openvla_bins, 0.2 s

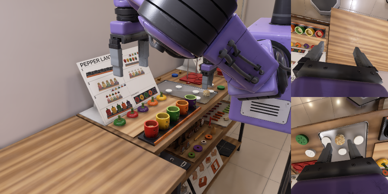R 339 -67 1262, 2 91 42, -63 34 -70, 50. L -39 -83 634, 2 91 42, -62 34 -70, 94. Base. Camera 1341, -2 -91 -42

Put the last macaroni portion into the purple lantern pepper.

128 139 132 128 128 128 136 128 128 128 128 128 128 255 128 128 128
